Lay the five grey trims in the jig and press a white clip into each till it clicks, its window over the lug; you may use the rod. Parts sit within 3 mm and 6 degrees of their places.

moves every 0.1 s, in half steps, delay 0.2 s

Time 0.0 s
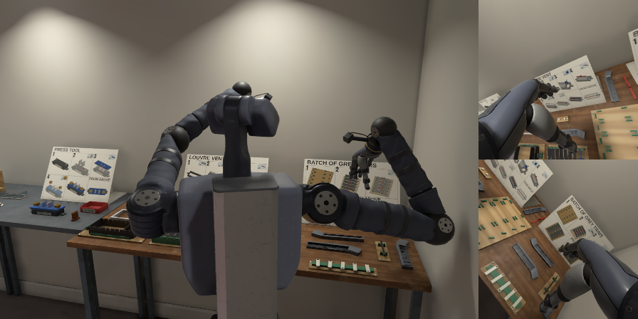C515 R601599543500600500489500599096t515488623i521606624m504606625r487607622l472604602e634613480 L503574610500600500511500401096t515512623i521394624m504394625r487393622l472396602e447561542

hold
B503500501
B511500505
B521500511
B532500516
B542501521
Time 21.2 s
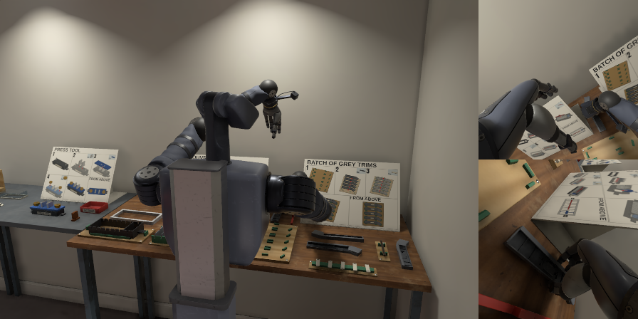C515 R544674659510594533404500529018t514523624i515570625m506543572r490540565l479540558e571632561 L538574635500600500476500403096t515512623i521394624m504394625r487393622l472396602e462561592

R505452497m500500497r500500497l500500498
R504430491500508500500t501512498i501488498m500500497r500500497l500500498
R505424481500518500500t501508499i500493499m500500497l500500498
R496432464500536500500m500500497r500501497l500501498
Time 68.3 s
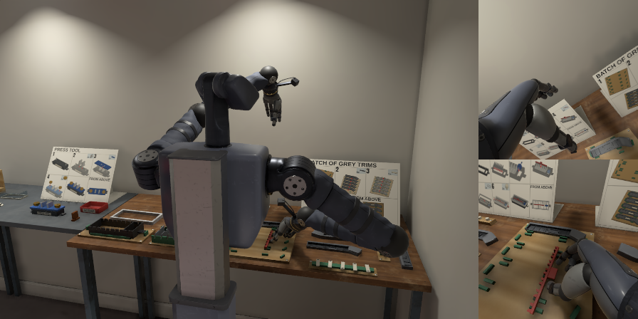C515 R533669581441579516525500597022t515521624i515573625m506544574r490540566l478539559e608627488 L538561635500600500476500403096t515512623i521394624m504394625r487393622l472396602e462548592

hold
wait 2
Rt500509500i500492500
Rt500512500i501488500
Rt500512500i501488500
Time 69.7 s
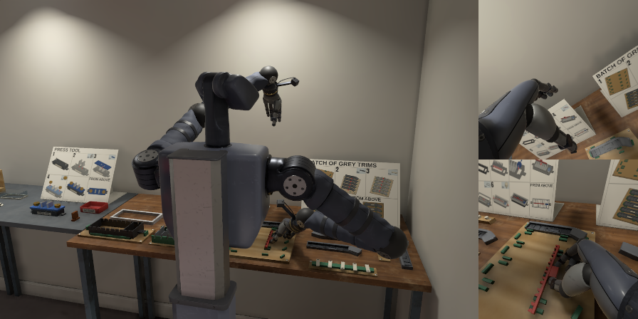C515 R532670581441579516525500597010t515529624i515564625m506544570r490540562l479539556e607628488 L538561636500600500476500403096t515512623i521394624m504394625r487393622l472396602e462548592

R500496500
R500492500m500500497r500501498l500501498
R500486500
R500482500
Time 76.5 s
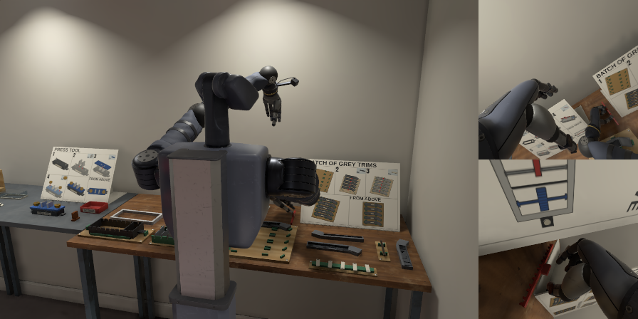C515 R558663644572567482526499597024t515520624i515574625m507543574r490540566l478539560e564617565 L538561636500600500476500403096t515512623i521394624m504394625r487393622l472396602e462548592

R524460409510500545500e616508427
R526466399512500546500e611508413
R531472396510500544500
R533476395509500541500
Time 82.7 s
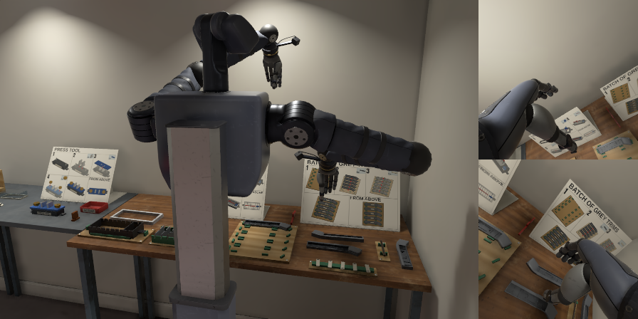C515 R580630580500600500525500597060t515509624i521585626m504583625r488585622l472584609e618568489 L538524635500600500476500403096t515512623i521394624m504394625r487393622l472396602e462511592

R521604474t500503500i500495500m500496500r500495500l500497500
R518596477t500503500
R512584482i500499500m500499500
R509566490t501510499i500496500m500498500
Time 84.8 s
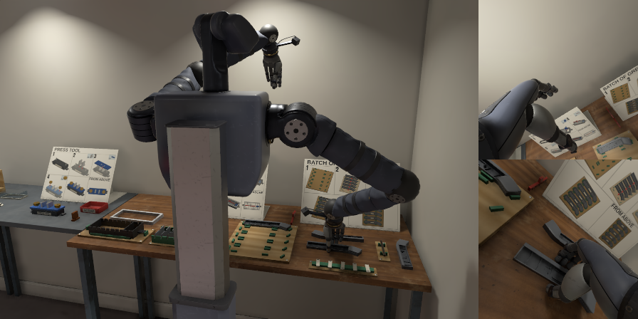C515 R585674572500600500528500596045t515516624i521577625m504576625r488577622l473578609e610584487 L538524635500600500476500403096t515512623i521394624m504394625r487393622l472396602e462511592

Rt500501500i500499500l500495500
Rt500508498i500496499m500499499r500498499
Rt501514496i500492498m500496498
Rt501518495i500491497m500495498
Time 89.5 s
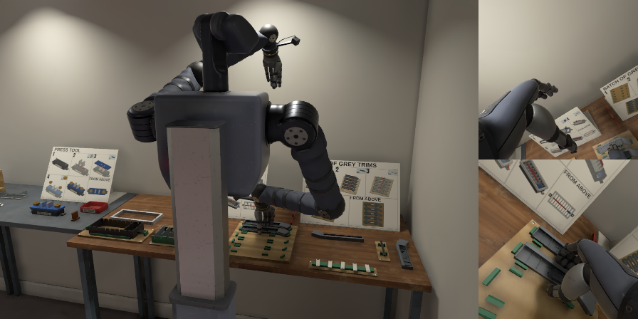C515 R521669606500600500521500598047t515517624i521578625m504578625r487577622l472579609e573612524 L538524635500600500476500403096t515512623i521394624m504394625r487393622l472396602e462511592

R590462486e576466475
R618482481m500497500e586460457
R626494479m500498500e584456448
R631500478e578452447
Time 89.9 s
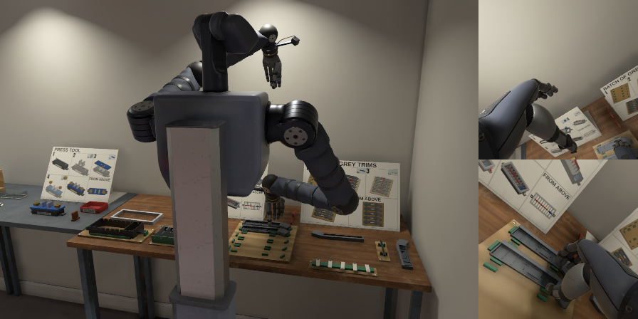C515 R537660604500600500521500598045t515517624i521577625m504577625r487577622l472579609e587606519 L538524636500600500476500403096t515512623i521394624m504394625r487393622l472396602e462511592

R628500479e572446447
R628500479e565442450
R630500479e558442454
R630500479e551442457
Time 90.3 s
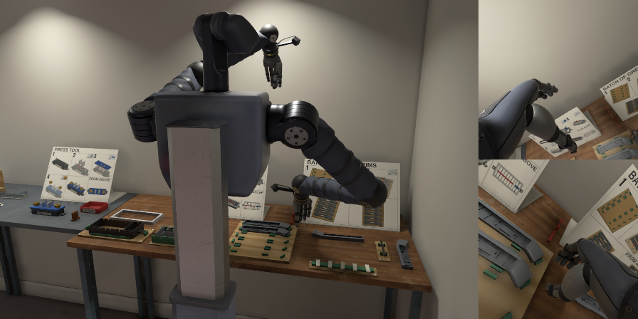C515 R562660600500600500520500598044t515517624i521577625m504576625r487577622l472579609e599598511 L538524635500600500476500403096t515512623i521394624m504394625r487393622l472396602e462511592

R628500479e544442463
R622504480
R609510481
R579522488
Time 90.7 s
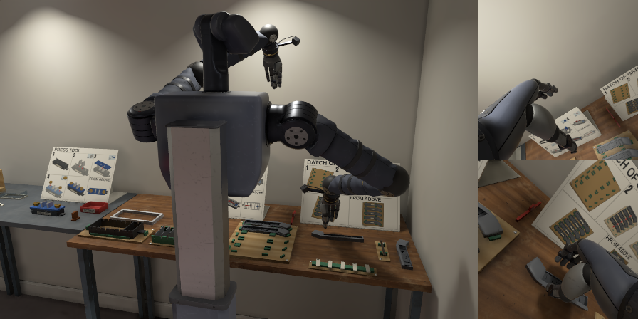C515 R589660596500600500520500598044t515517624i521577625m504576625r487577622l472579609e610585501 L538524635500600500476500403096t515512623i521394624m504394625r487393622l472396602e462511592

R545532494
R517524498
hold
hold
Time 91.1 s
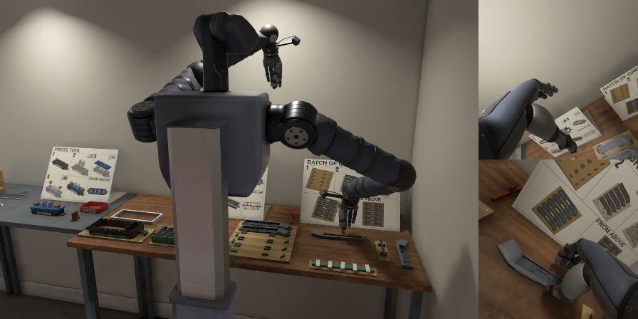C515 R604666593500600500520500598044t515517624i521577625m504576625r487577622l472579609e613581499 L538524635500600500476500403096t515512623i521394624m504394625r487393622l472396602e462511592

hold
hold
R495518495t500498500i500502500m500502500r500502500l500502500
R492536492500502500500
R494540492
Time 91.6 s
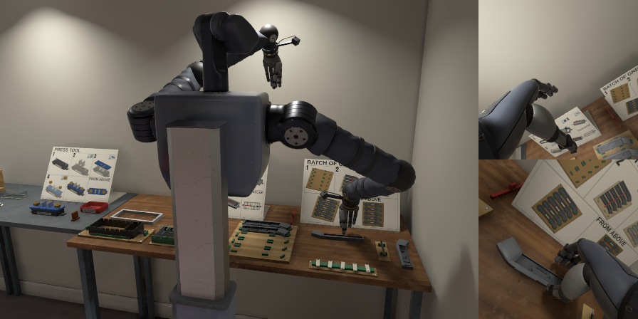C515 R604666593500600500520500598044t515517624i521577625m504576625r487577622l472579609e613581499 L538524635500600500476500403096t515512623i521394624m504394625r487393622l472396602e462511592

R499534498
R500520500
R498508500
hold
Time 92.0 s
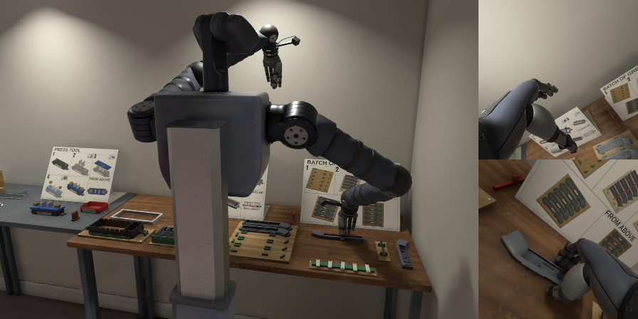C515 R603674592500600500521500598048t515515624i521578625m504578625r487578622l472580609e610586499 L538524635500600500476500403096t515512623i521394624m504394625r487393622l472396602e462511592

hold
Rt500509500i500492500m500492500r500491500l500492500
Rt500513500i500488500m500488500r500488500l500488500
Ri500488500m500488500r500488500l500489500
Rt501504499i500499500m500499500r500496500l501496500
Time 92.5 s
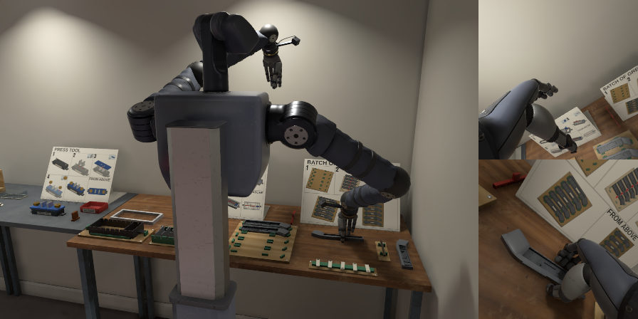C515 R603674592500600500521500598041t515518625i521575625m504574625r487574622l472576609e610586499 L538524635500600500476500403096t515512623i521394624m504394625r487393622l472396602e462511592

Rt501510497i500498499m500500499r500498499l501499500
Rt501517495i500495498m500499498
R500488500t501518496i500493499m500497499r501497499
R498460500500498500500i500492498m500495499r501498499l500499500
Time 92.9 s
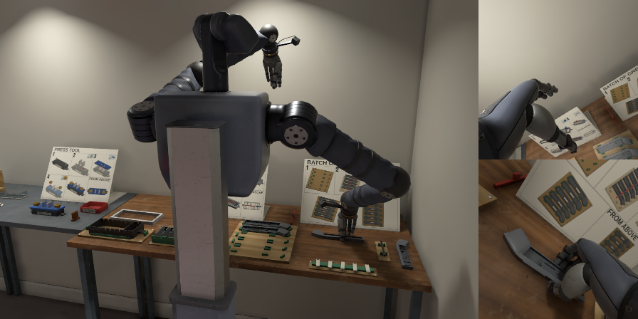C515 R603674592500600500521500598032t516523624i521570625m504570625r487568622l473569609e610586499 L538524635500600500476500403096t515512623i521394624m504394625r487393622l472396602e462511592

R487440501502484500500t500516497i500491498
R465438500500462500500i500490498
R445454499500446500500t499516496i500491498
R436472501500436500500
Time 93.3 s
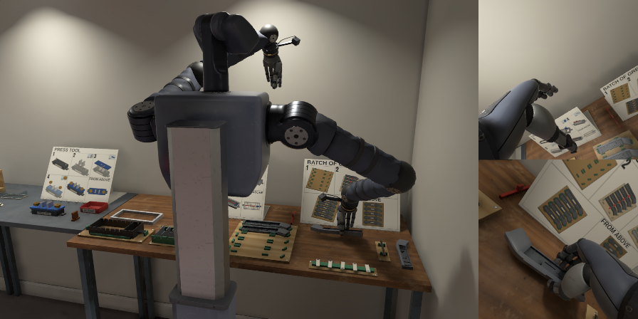C515 R601665592500600500513500599031t516524624i521570625m504570625r488568621l473568609e613582498 L538524636500600500476500403096t515512623i521394624m504394625r487393622l472396602e462511592

R434488501500432500500
R436496501500432500500
R434500501500432502500
R434500501500432502500
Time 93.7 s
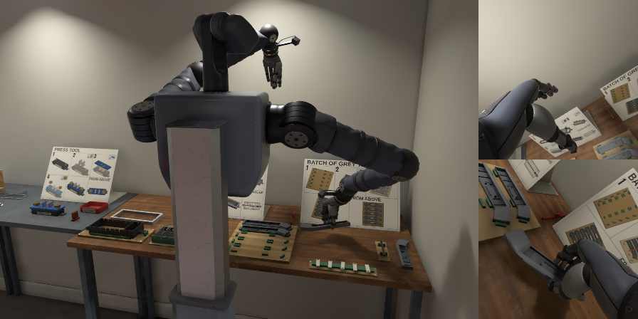C515 R588660592501600500467500594031t516524624i521570625m504570625r488569621l473568609e616574502 L538524636500600500476500403096t515512623i521394624m504394625r487393622l472396602e462511592

R432498500500432502500
R434498501500432500500
R434498501500432500500
R434500501500432500500e475520554
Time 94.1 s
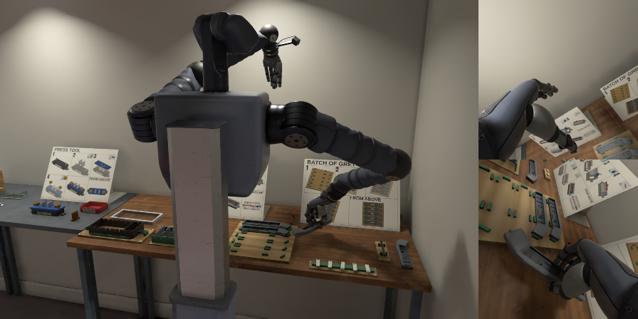C515 R574660592500600500426500567031t516524624i521570625m504570625r488569621l473568609e614576509 L538524635500600500476500403096t515512623i521394624m504394625r487393622l472396602e462511592

R434500501500432500500e472518559
R434500501500432500500e467518562
R434500499500432500500e462518565
R434500501500432500500e458514566
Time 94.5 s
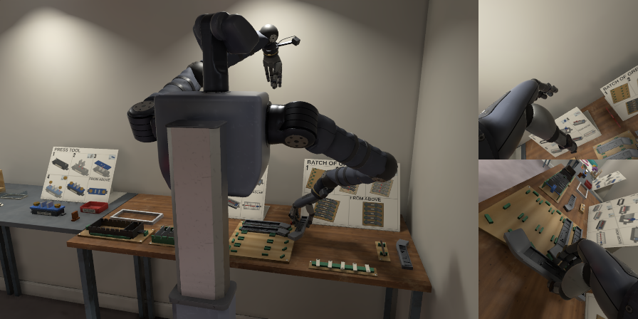C515 R560660592500600500402500522031t516524624i521570625m504570625r488569621l473568609e609580520 L538524636500600500476500403096t515512623i521394624m504394625r487393622l472396602e462511592

R434498501500434500500
R434500501498434500500
R434500501498434500500
R434498501500434500500
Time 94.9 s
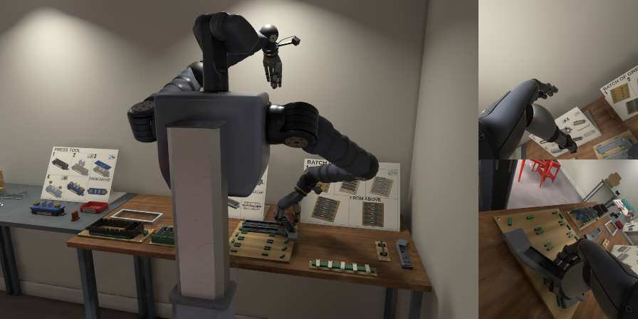C515 R544660592500600500406500466031t516524624i521570625m504570625r488569621l473568609e597584538 L538524635500600500476500403096t515512623i521394624m504394625r487393622l472396602e462511592

R434498501500432500500
R434500499500432498500t498516496m501495498r500498500e427496565
R434502499500434498500
R436506501500434500500
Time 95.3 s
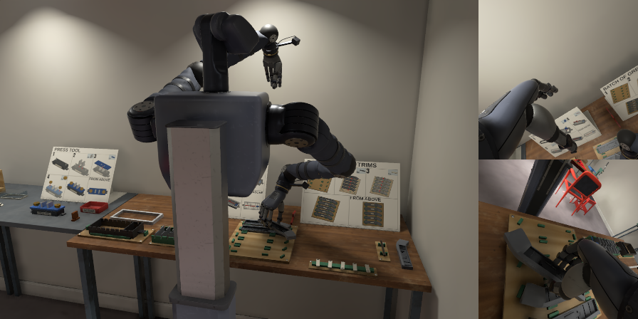C515 R530660592500600500434500425031t515524624i521570625m504570625r488569621l473568609e582585552 L538524636500600500476500403096t515512623i521394624m504394625r487393622l472396602e462511592

R442516501500442500500
R457528500500456500500
R474528498500474500500
hold
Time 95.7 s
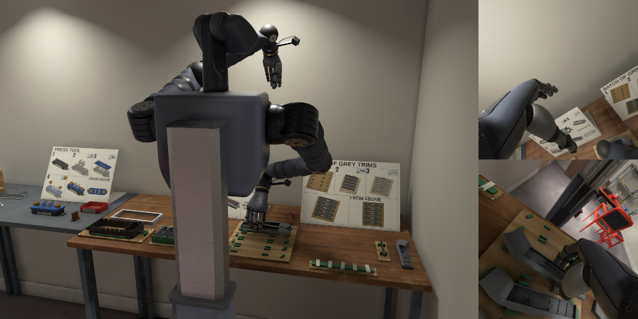C515 R519663592500600500468500405031t514524624i521570625m505570625r488569622l473568609e569585559 L538524636500600500476500403096t515512623i521394624m504394625r487393622l472396602e462511592

R500502500500498498500
hold
R500500500500500500500
R498500500
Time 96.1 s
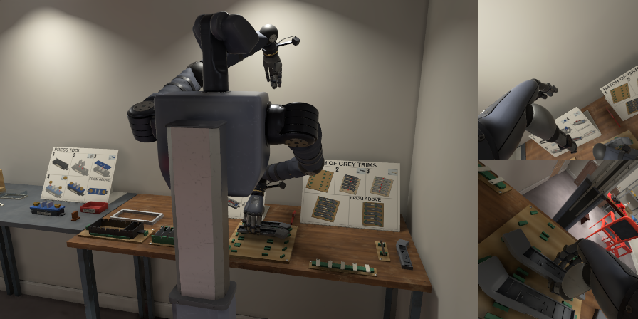C515 R517665592500600500475500403031t514524624i521570625m505570625r488569622l473568609e562587561 L538524635500600500476500403096t515512623i521394624m504394625r487393622l472396602e462511592

R498506500
R498516500500496500500t500516496
R498524500
R498526500
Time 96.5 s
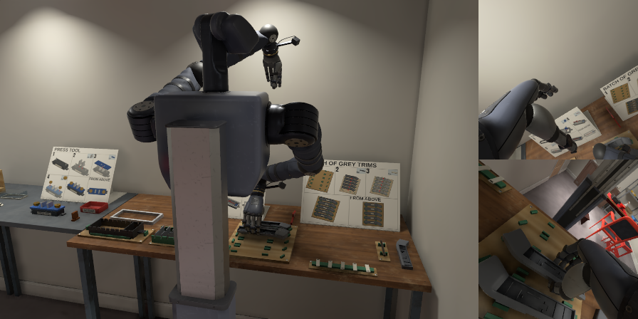C515 R516667592500600500476500403031t514524624i521570625m505570625r488569622l473568609e562587561 L538524636500600500476500403096t515512623i521394624m504394625r487393622l472396602e462511592

R500520500
hold
hold
Rt501512498i500493499m500496499 L484524496t500496501i500504501m500504500r500504500l500503502e468504515
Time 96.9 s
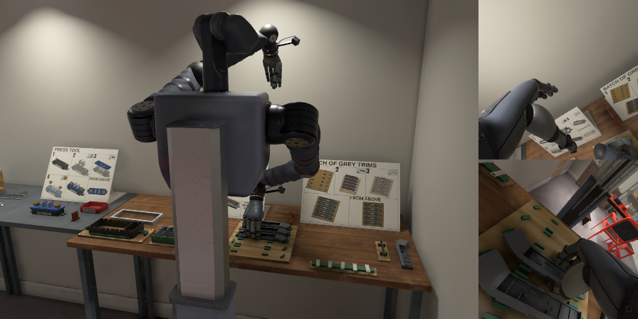C515 R516671592500600500477500403031t514524624i521570625m505570625r488569622l473568609e558589561 L538524635500600500476500403096t515512623i521394624m504394625r487393622l472396602e462511592

R500502500t500504500i500498500m500499500r500499500 L465552494t500489501i500512501m500512500r500512500l500509505e439516531
Rt500499500i500501500m500501500r500501500l500501500 L444578493i500513501m500512500r500512500e418538542
Rt500498500i500503500m500502500r500503500l500503500 L432592490t500487500i500511500m500512500r500512500l501509504
Rt500497500i500504500m500503500r500504500l500504500 L429602489t500488500i500511500m500512500r500512500l501510503
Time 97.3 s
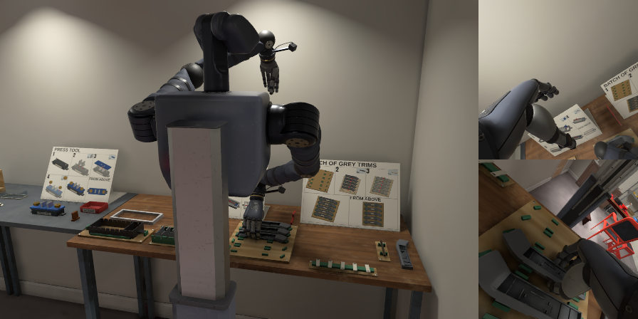C515 R516671592500600500477500403032t515523625i521570625m505570625r488569622l473568609e558589561 L534531634500600501476500403087t515505624i521403626m504402625r488401622l472401605e455512595

R500496500t500496500i500504500m500504500r500505500l500505500 L429604487t500487500i500511500m500512500r500512500l500510502
R505472497t499494500i500505500m500504500r500505500l500508500 L431604488t500498500i500505500m500507500r500507500l500506501
R514444493t500496500i500503500l500507500e549474503 L431604486t500494500m500501500r500505500l500505500e418556509
R546436478t500498500i500501500e582468491 L429602485t500498500i500503500m500503500r500503500
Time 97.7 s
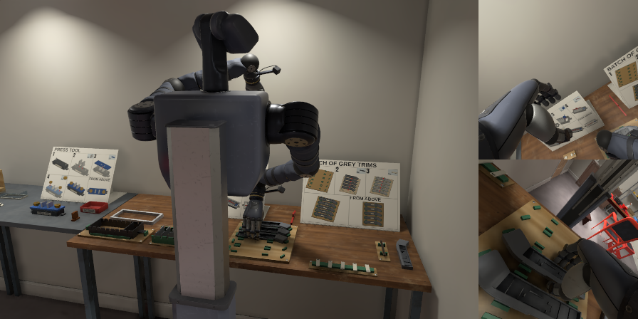C515 R516670592500600500477500403040t515520625i521575625m505574625r487574622l473573609e558589561 L518553632500600501476501403058t515490624i521417626m504416625r488416622l472414609e436525603

R583444462e606470470 L429602485t500496500i500505500m500504500r500503500l500504500
R608456452e614472451 L429602485t500499500i500501500m500501500r500502500
R618466446e608472441 L431602486500498500500t500491499i500503499m500502499e428570485
R620472444e602470434 L431604486t500498500i500501500m500502500e429568479
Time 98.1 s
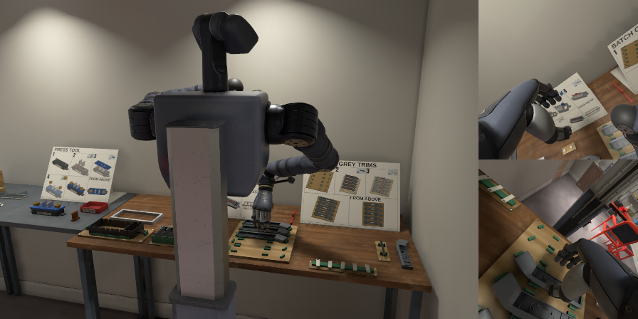C515 R528658586500600501477501403044t515517624i521577625m505576625r487577622l473579609e575583558 L503575629500600500476500403052t515487624i521421626m504420625r488420622l473419609e419537604

R620472444e593466429 L429604487t500496500i500504500
R618472446e581464427 L427602487t500502500i500500501
R611474448e568466428 L429602487i500499500
R590480458m499500500e551472442 L429604485
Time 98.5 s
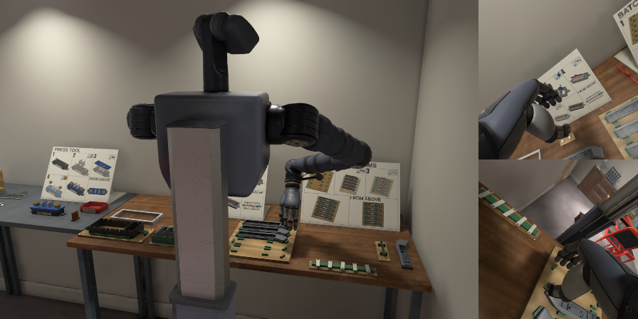C515 R554651575500600501477501403044t515517624i521577625m505576625r487577622l473579609e597576544 L488597626500600501477501403045t515483624i521423625m504422625r488421622l472419609e402551599

R565486470e532480458 L429604487
R532492485e515488479 L429604487
R509498496 L427604489
L427604487
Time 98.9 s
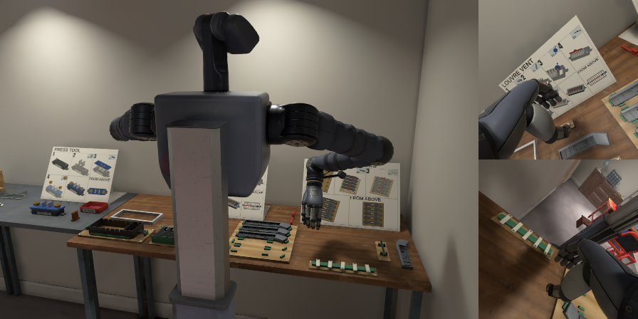C515 R572647567500600500477500403044t515517624i521577625m504576625r487577622l473579609e609570531 L473619623500600501477501403047t515484624i521421625m504422625r488421622l472419609e388560591

L429602487500498500500
L437600487
L447596489e482522473
L459590492
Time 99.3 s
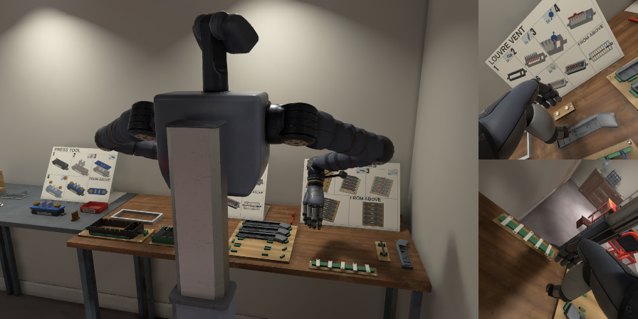C515 R572647566500600500477500403044t515517624i521577625m504576625r487577622l473579609e609569530 L456644620500600500477500403048t515484624i521421625m504422625r488421622l472419609e376568578

L472580495
L486568497
L496552499
L500530500
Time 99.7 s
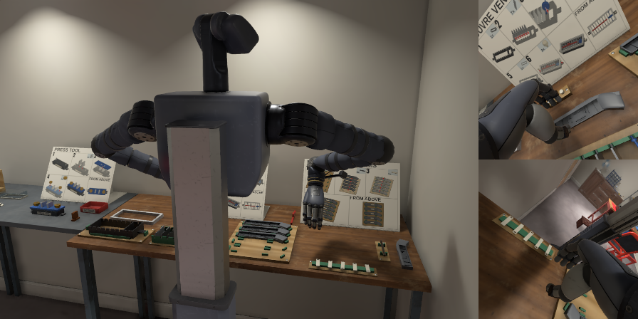C515 R572647567500600500477500403044t515517624i521577625m504576625r487577622l473579609e610569530 L450662619500600500477500403048t515484624i521421625m504422625r488421622l472419609e376574575

hold
hold
hold
hold
L500518502500502500500
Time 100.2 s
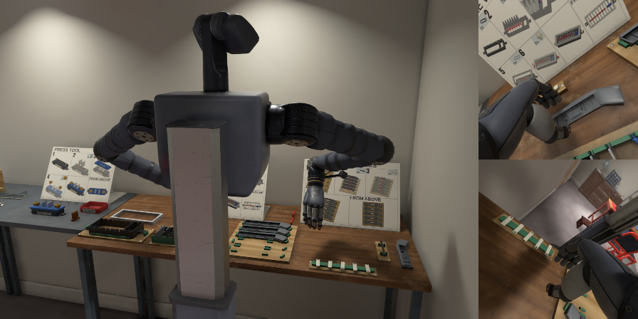C515 R572647566500600500477500403044t515517624i521577625m504576625r487577622l473579609e610569530 L450666619500600500477500403048t515484624i521421625m504422625r488421622l472419609e377576575

L500536502500504500500
L500540502500504500500
L500534500e513512505
L500520500e511508505
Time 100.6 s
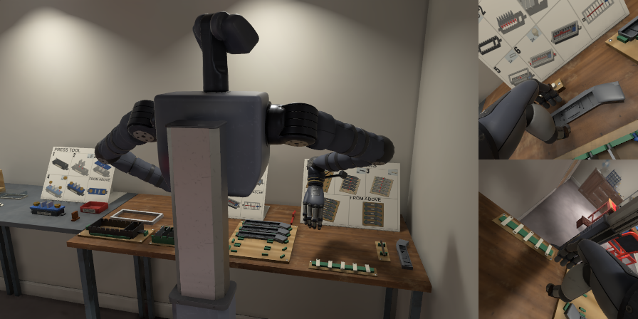C515 R572647567500600500477500403044t515517624i521577625m504576625r487577622l473579609e610569530 L450672619500600500475500403048t515484624i521421625m504422625r488421622l472419609e379579575

hold
hold
hold
Lt500492500i500508500m500508500r500508500l500508500
Lt500488500i500512500m500512500r500512500l500512500
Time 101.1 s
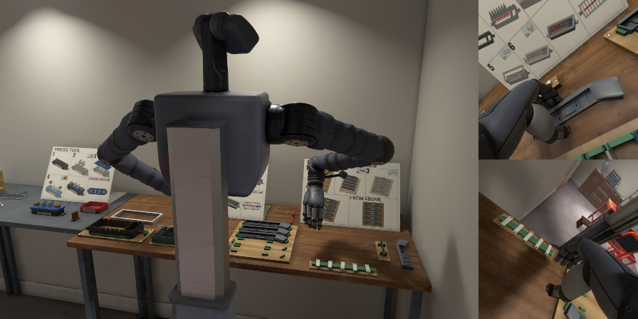C515 R572647566500600500477500403044t515517624i521577625m504576625r487577622l473579609e609569530 L450674619500600500475500403047t515484624i521421625m504422625r488421622l472419609e380579576

Lt500489500i500512500m500512500r500512500l500511500
L500500500t500496501i500506500m500502500r500505500l500505500
Lt500497499i500501499r500501500l500504500
Lt500489497i500503498m500501498r500501499
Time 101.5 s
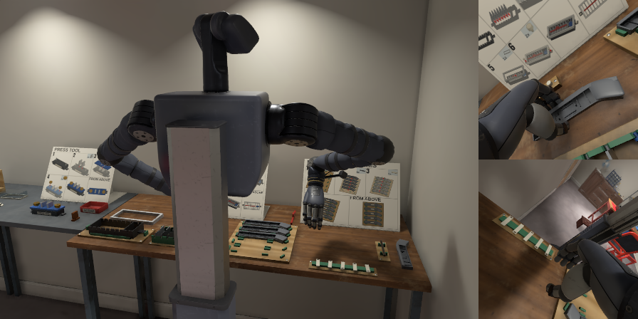C515 R572647566500600500477500403044t515517624i521577625m504576625r487577622l473579609e609569530 L450674619500600500475500403032t515479625i521431626m504431626r488432622l472431609e380579576

Lt501482495i500507498m500504498r500502499
Li500508498
L500486500i500510498m500506499l500501500
L500460500
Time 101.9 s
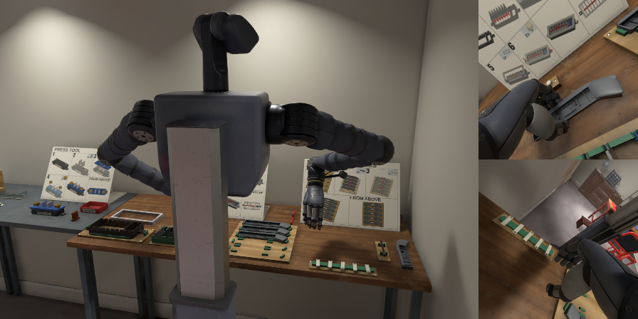C515 R572647567500600500477500403044t515517624i521577625m504576625r487577622l473579609e609569530 L450674619500600500475500403031t516476624i521430625m504430625r487431622l472434609e380579576

L505436497t500484496
L512422491
L534426477e497474512
L561440461
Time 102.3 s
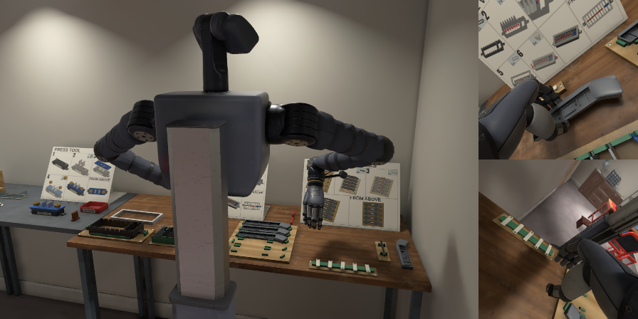C515 R572647567500600500477500403044t515517624i521577625m504576625r487577622l473579609e609569530 L451662619500600501475501403031t516477624i521430625m504431626r487431622l472435609e376574576

L585462446
L602484436
L607496429e585554532
L608500427e596554529
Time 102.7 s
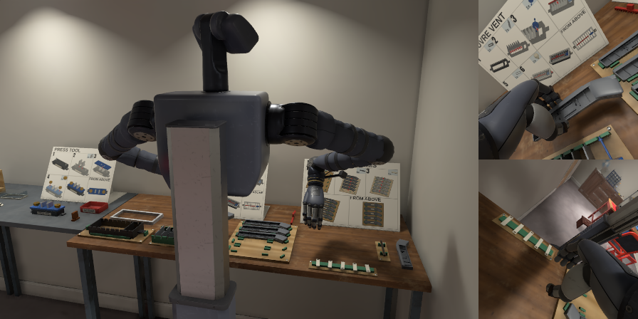C515 R572647566500600500477500403044t515517624i521577625m504576625r487577622l473579609e609569530 L464653610500600501475501403031t516477624i521430625m504431626r487431622l472435609e380575579

L607500431e604556521
L607500429e611556510
L607502431498498500500e615554502
L604504432e615548492
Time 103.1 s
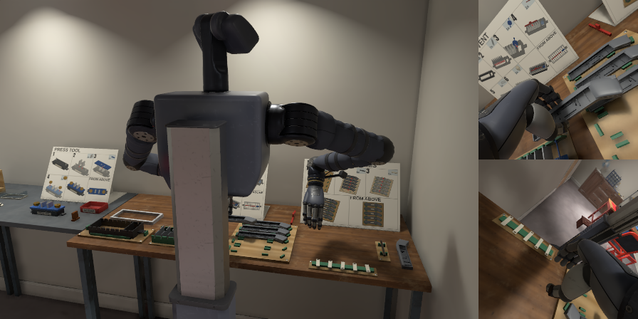C515 R572647567500600500477500403044t515517624i521577625m504576625r487577622l473579609e609569530 L490653593500600500475500403031t516477624i521430625m504431626r487431622l472435609e406590585

L590518439e601544483
L571538453e578538475
L544552469t499484496e549530475
L520552486e524520479
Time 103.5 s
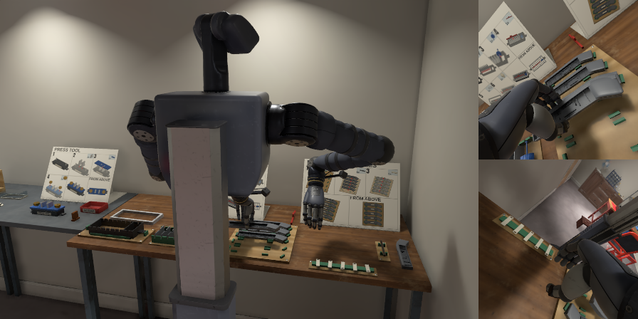C515 R572648566500600500477500403044t515517624i521577625m504576625r487577622l473579609e609569530 L508656581500600500476500403031t516477624i521430625m504431626r487431622l472435609e424597583

L503538495
L498518500
hold
hold
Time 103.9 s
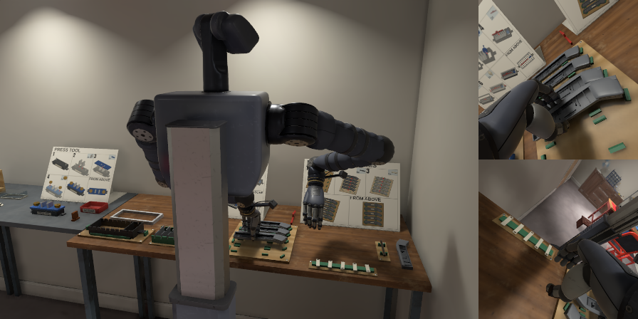C515 R572647567500600500477500403044t515517624i521577625m504576625r487577622l473579609e609569530 L513666578500600500476500403031t515477624i521430625m504431626r487431622l472435609e430602579

hold
L500512500500506500500
L498524500502510500500
L496526499502508500500
